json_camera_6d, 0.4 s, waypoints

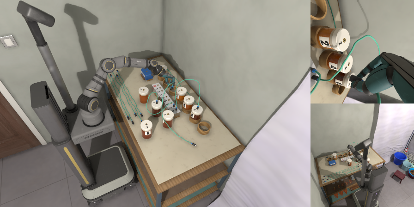R 124 -122 1426, 28 96 9, 91 -29 28, 3, tips 16 28 105, 13 49 106, 6 38 52. Base. Camera 1187, 0 -68 -73
{"arm": {"position": [0.124, -0.122, 1.426], "rotation": [-0.296, -0.003, 0.955, 0.915, -0.289, 0.283], "gripper": 0.003, "thumb": [0.016, 0.028, 0.105], "index": [0.013, 0.049, 0.106], "middle": [0.006, 0.038, 0.052]}, "base": [0.000, 0.000, 0.000]}

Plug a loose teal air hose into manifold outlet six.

{"arm": {"position": [0.125, -0.060, 1.507], "rotation": [-0.308, 0.026, 0.951, 0.903, -0.308, 0.301], "gripper": 0.000, "thumb": [0.016, 0.043, 0.100], "index": [0.016, 0.035, 0.101], "middle": [0.006, 0.038, 0.053]}, "base": [0.000, 0.000, 0.000]}
